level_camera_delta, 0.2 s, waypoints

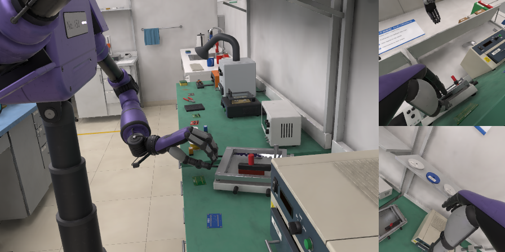R 141 -76 962, 0 100 0, 100 0 5, 168, tips 26 -19 216, 37 182 218, 7 183 219, -22 184 213, -49 181 180. L 40 618 1315, 79 57 -22, -55 82 16, 21, tips 27 -58 218, 37 -105 220, 7 -106 219, -22 -105 213, -48 -107 191. Camera 1538, -2 33 94, 100 7 0

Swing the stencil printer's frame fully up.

R500501501500500500500 L508506498500500501490t500496500i500506500m500506500r500504500l500506500
